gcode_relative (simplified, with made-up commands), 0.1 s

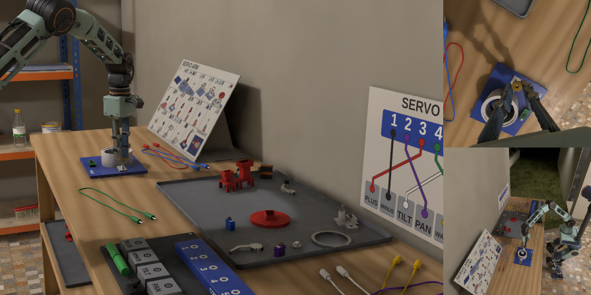R 508 311 72, -1 0 -100, -73 -68 0, 25. Base. Camera 95 -1373 540, 39 88 -25, 91 -40 1

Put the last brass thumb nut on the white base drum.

G91 G1 X0.8 Y0.6 Z-2.2 A0.0 B0.0 C0.0 S0.6
